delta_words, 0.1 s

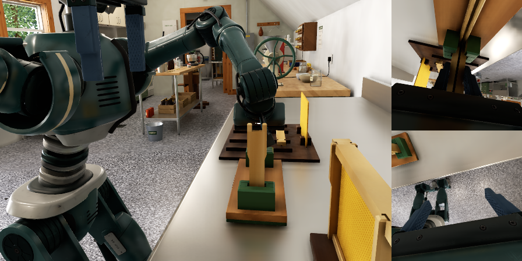R -95 18 408, -1 100 1, -22 0 -98, 110. L 151 227 793, 15 71 69, -98 0 21, 27. Base. Camera 1224, -1 25 97, 100 4 0

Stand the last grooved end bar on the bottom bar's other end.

R right 0 L down 1 tipaway 0 open 23 B500500500
